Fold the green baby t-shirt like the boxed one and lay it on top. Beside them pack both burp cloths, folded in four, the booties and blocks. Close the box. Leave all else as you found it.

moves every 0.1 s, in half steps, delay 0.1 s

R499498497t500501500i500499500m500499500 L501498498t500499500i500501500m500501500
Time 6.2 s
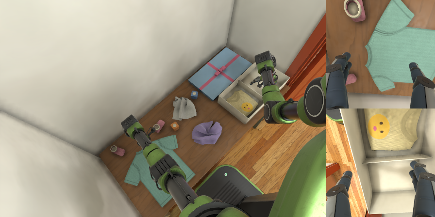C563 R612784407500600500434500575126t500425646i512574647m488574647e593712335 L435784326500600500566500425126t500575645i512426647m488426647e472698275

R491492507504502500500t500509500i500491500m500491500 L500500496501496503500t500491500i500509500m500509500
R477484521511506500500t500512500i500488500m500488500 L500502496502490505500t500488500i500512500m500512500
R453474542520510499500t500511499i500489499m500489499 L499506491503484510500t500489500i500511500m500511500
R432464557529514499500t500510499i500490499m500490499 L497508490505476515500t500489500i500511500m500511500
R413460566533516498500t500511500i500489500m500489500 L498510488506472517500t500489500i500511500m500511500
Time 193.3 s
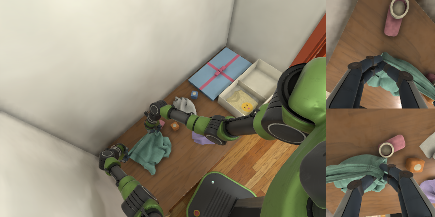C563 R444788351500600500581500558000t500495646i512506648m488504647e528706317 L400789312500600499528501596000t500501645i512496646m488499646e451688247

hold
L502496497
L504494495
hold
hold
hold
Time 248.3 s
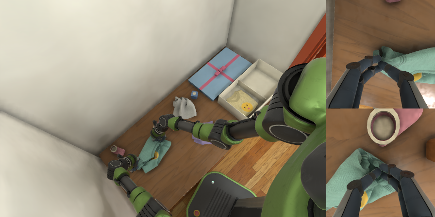C563 R447807342494600497592507538000t500493647i512506647m488506649e532708313 L412798300500600500556501583000t500503644i512493646m488499645e461699237

Rt500514493i500492495m500487494
Rt500523488i500486492m500481491
Rt500527484i500481490m500477488
hold
hold
Rm500477488
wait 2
R506488499502498501500 L501494498
R507476500502496501500 L501490498
R514460501500492500500 L500482497
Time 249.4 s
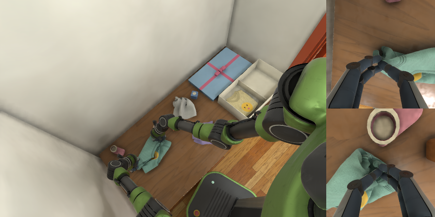C563 R447807342494600497592507539000t500495646i512504647m488505648e532709313 L412797300500600500556501583000t500503644i512493646m488499645e461699237

R522446504500488500500 L501476496
R532438504500486500500 L501472496
R538436506500484500500 L501468496
R539442504500482500500 L500466497
R539450504500482500500 L500468497
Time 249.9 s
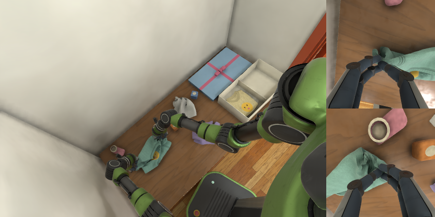C563 R452796343493600497588507546000t500495646i512504646m488505648e540712309 L412793299500600500556501583000t500503644i512493646m488499645e463701234

R536460505500486500500 L500474497
R529468504498490499500 L500478497
R520480503498494499500 L500486497
hold
hold
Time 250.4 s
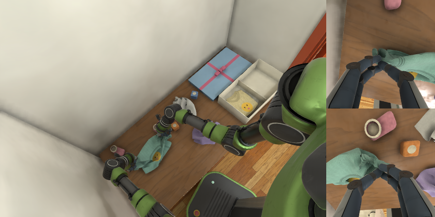C563 R459788344494600496583508555000t500495646i512504646m488505648e546713307 L412788299500600500556500583000t500503644i512493646m488499645e465703233

hold
hold
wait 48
R503480500504500501500 L500480500499500502500
R503460500508500503500 L497458500496500502500
R502434501511500506500 L494432501495500504500
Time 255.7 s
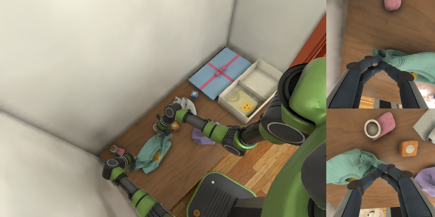C563 R459786344494600497583507555000t500495646i512504646m488505648e546713307 L412786299499600499556501583000t500503644i512493646m488499645e465703233

R503416502512500507500 L493414502494500505500
R501404506514500508500 L489404504491500506500
R500402507516500509500 L488402506491500506500
R497402508516500509500 L485402506491500506500
R496402509516500509500 L484402508492500504500
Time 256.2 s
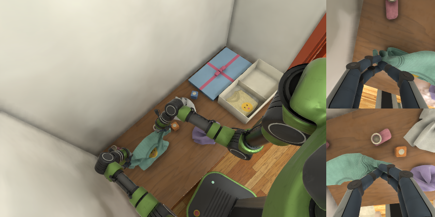C563 R459768345488599507583506556000t500495646i512504646m488505648e551714303 L409768300496600494556508582000t500503644i512493646m488499645e467704232

R494402511514500508500 L483402510492500504500
R493402512514500508500 L483402510494500505500
R490404513514500508500 L483402510494500505500
R489404514514502508500 L483402512495500504500
R489410514514502508500 L482410514493500502500
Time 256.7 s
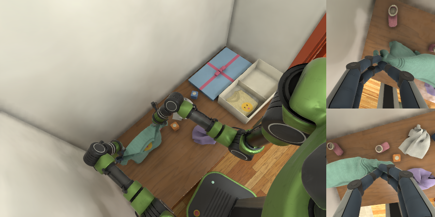C563 R457747348482597517582506556000t500495646i512504646m488505648e552714302 L405747302492599489556514582000t500503644i512493646m488499645e464701236

R488418513512502507500 L482418514
R489436512511500506500 L484434511496500502500
R492450511506500505500 L490450507
R496470505505500504500 L495468504499500502500
hold
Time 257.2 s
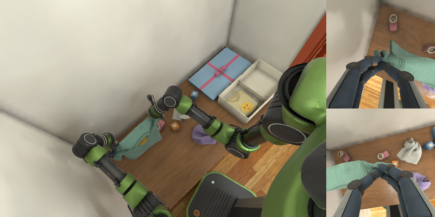C563 R454732352478594525583505556000t500495646i512504646m488505649e549714304 L402732305491599486556517581000t500503644i512493646m488499645e459696241

hold
hold
hold
hold
hold
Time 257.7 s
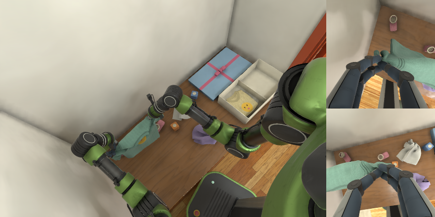C563 R454731352477594526583505556000t500495646i512504646m488505649e549714304 L401731305490598486556517581000t500503644i512493646m488499645e459696242

hold
hold
hold
hold
hold
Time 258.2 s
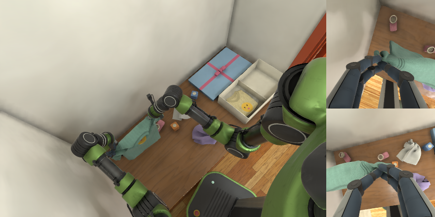C563 R454731352477594526583505556000t500495646i512504646m488505649e549714304 L401731305490598486556517581000t500503644i512493646m488499645e459696242

hold
hold
hold
hold
hold
hold
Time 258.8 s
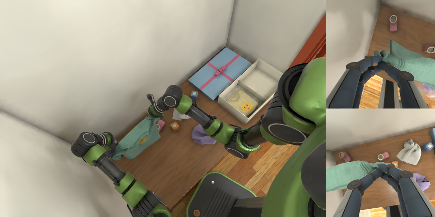C563 R454731352477594526583505556000t500495646i512504646m488505649e549714304 L401731305490598486556517581000t500503644i512493646m488499645e459696242

hold
hold
R495510506501494498500 L496512505
R492526511502488497500 L490526510
R494548511504484495500 L491548508
R500562503504484495500 L499562502
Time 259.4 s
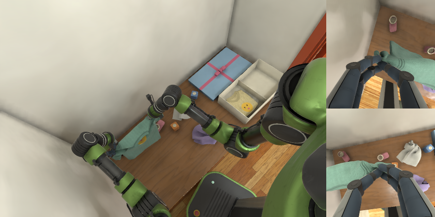C563 R453734353477594525580503559000t500495646i512504646m488505648e548714305 L400734306490598486556517581000t500503644i512493646m488499645e458695243

R516566485 L515568484
R530562467 L531562466
R542554454 L543554452
R547548448 L548550446
R550548447 L548548446
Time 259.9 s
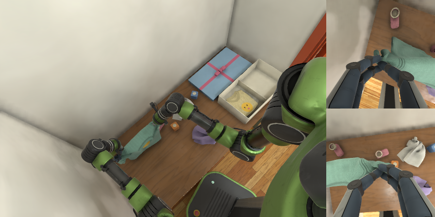C563 R458747349477594525577501564000t500495646i512504646m488505648e554715301 L405747301490598486556517581000t500503644i512493646m488499645e463700238

R547552450 L546550449
R543554452 L543554452
R543556452 L542556454
R543556452 L543556452
R545556454 L543556452
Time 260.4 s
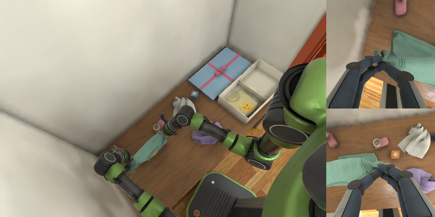C563 R467759338478594525577501564000t500495646i512504646m488505648e567715293 L414759291490599486556517581000t500503644i512493646m488499645e473707228

R545556454 L543556452
R544558455 L543558452
R542558454 L543558452
R542558454 L542558454
R544558455 L542558454
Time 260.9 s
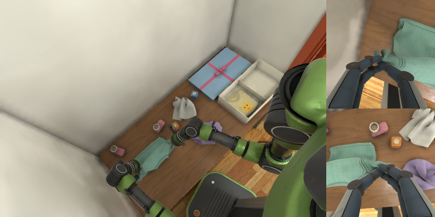C563 R476771328478594525577501564000t500495646i512504646m488505648e578713287 L423771281490599486556517581000t500503644i512493646m488499645e483712219

R545556454 L543556452
R545556454 L543556452
R545556454 L543554452
R545556454 L543556452
R545556454 L543556452
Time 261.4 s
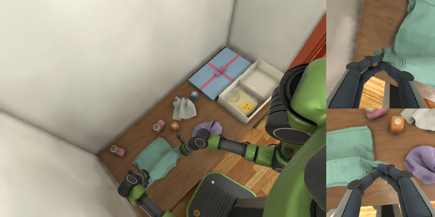C563 R485784319478594525577501564000t500495646i512504646m488505648e588711285 L432784271490599486556517581000t500503644i512493646m488499645e492714211

R545554454 L544556451
R546556452 L543554452
R545556454 L544554451
R545556454 L543554452
R540550457498500499500 L541552456
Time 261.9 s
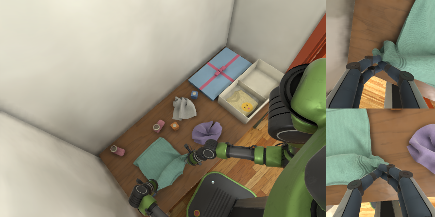C563 R495796309478594525577501564000t500495646i512504646m488505648e596708287 L441796261490598486556517581000t500503644i512493646m488499645e501715203

R537546460495500496500 L537548460
R530538467 L530538467
R524530475 L524530475
R514518485 L514516485
R506508492498498499500
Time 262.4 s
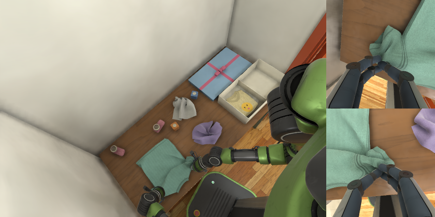C563 R501805301479595524577501564000t500495646i512504646m488505648e599707291 L447805253490598486556517581000t500502644i512493646m488499645e507715199

hold
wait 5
R500500500
L500500500
hold
hold
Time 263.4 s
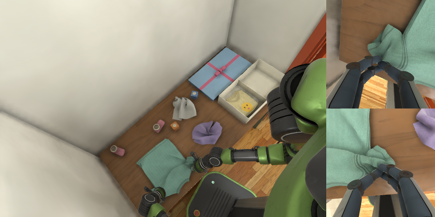C563 R501806301479595523577501564000t500495646i512504646m488505648e599707292 L448805253490598486556517581000t500502644i512493646m488499645e507715199

Rt500520488i500487493m500482490 Lt500484490i500514493m500510494
Rt500499497i500506499m500503498 Lt500504498i500496499m500491500
Rt500478500i500526501m500526500 Lt500525502i500482501m500476502
Rt500472500i500533501m500532499 Lt500531502i500475501m500470502
Rt500475501i500528501 Lt500526502i500476501m500477502
Rt500482499i500515499 Lt500517500i500482500m500482500
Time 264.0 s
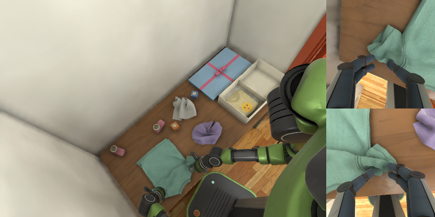C563 R501806301479595523577501564038t500474646i512529647m488529648e599707292 L448805253490598486556517581034t500527646i512475647m488476647e507715199

Rt500490500 Li500490500
Rt500495500
hold
hold
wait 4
R502488497 L501490498
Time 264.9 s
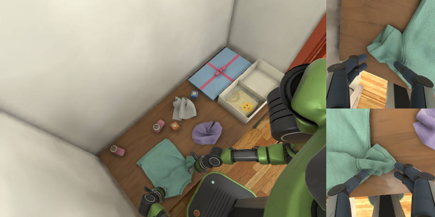C563 R501806301479595523577501564060t500461646i512538646m488538647e599707292 L448805253490598486556517581059t500539646i512462647m488462647e507715199

R506468492 L501470498
R505442494497502498500 L502448501
R497418500490502493500 L505426504504504498500
R476408515485500486500 L510422510505506496500
R449414534479500482500 L517428518506510495500
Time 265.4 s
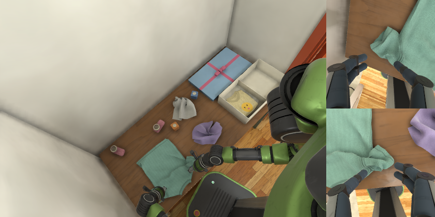C563 R502796300482596520577501564060t500461646i512539646m488538647e603706291 L448796253491599487557516581059t500539646i512462647m488462647e509714197

R428426549478500479500 L522442524508510493500
R416438559478500479500 L524452531508510493500
R412444561480500480500 L528456536508510493500
R410448557482500484500 L531454538506510495500
R407448551487500488500 L536450539506510495500
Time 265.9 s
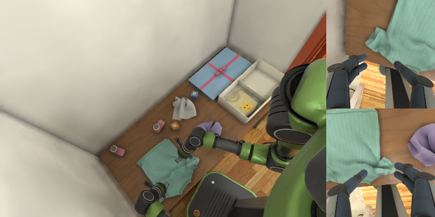C563 R486781311496600504577501564060t500461646i512539646m488538647e584712287 L453784259494600493563509577060t500539646i512462647m488462647e511714195

R405448544 L539448542506510495500
R402450537498502496500 L540448543504510495500
R399454532 L542450544504510495500
R395458527 L544452545502510497500
R392460521 L545454546502510497500
